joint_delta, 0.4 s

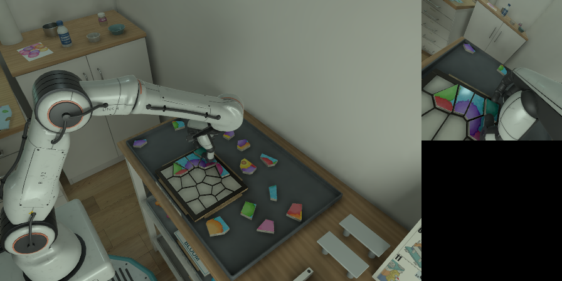R joints 9 24 95 17 82 -134, 604 51 25, 0 0 -100, 10 100 0, 19, tips 24 38 155, 25 93 157, 9 64 89, -14 61 79, -31 59 73. Torso joints 357. Base. Camera 194 -623 807, 41 61 -68, 82 -58 -3

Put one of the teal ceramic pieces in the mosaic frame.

R500501502502498499502t500498500i500502500m500499501r500500500l501500501 B500500500
